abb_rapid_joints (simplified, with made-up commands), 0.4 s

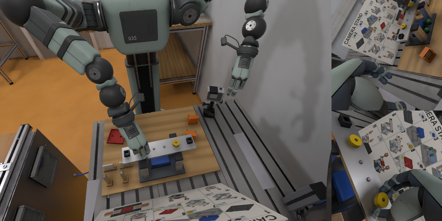R joints 119 17 43 98 29 7 -33, 565 -68 137, -2 -1 -100, 92 40 -2, 28, tips 12 19 104, 20 59 105, 5 60 105, -8 34 49. L joints 171 43 -9 126 9 -11 -62, 436 292 225, 0 1 -100, -86 52 0, 44, tips 13 -11 104, 20 -68 105, 5 -68 105, -8 -34 55. Torso joints 746. Base. Camera 844 -40 635, -65 13 -75, 20 98 0
T_ROB_R: MoveAbsJ [119.2,17.1,42.8,97.7,28.8,7.1,-33.4], v10, fine, tool0;
T_ROB_R: g_MoveTo 27.6;
T_ROB_R: Set_thumb [11.8,19.3,103.8];
T_ROB_R: Set_index [20.0,59.3,105.1];
T_ROB_R: Set_middle [4.9,59.6,104.8];
T_ROB_R: Set_ring [-8.3,34.4,48.9];
T_ROB_L: MoveAbsJ [170.6,42.6,-8.7,126.0,8.9,-10.9,-62.5], v10, fine, tool0;
T_ROB_L: g_MoveTo 44.4;
T_ROB_L: Set_thumb [12.7,-10.8,104.2];
T_ROB_L: Set_index [20.2,-68.0,105.4];
T_ROB_L: Set_middle [5.1,-67.6,104.7];
T_ROB_L: Set_ring [-8.2,-34.1,55.1];
Set_torso [746.3];
Set_base [0.0,0.0,0.0];

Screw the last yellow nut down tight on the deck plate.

T_ROB_R: MoveAbsJ [114.1,17.6,34.6,77.5,2.6,-35.7,-82.2], v300, fine, tool0;
T_ROB_R: g_MoveTo 28.3;
T_ROB_R: Set_thumb [11.8,18.8,103.7];
T_ROB_R: Set_index [20.0,59.6,105.1];
T_ROB_R: Set_middle [4.9,59.9,104.7];
T_ROB_R: Set_ring [-8.3,33.8,54.9];
T_ROB_L: MoveAbsJ [170.5,42.7,-8.8,125.9,8.9,-11.0,-62.6], v10, fine, tool0;
T_ROB_L: g_MoveTo 44.6;
T_ROB_L: Set_thumb [13.0,-10.7,104.2];
T_ROB_L: Set_index [20.1,-68.2,105.4];
T_ROB_L: Set_middle [5.1,-67.8,104.7];
T_ROB_L: Set_ring [-8.2,-34.1,55.2];
Set_base [-0.1,0.0,0.0];
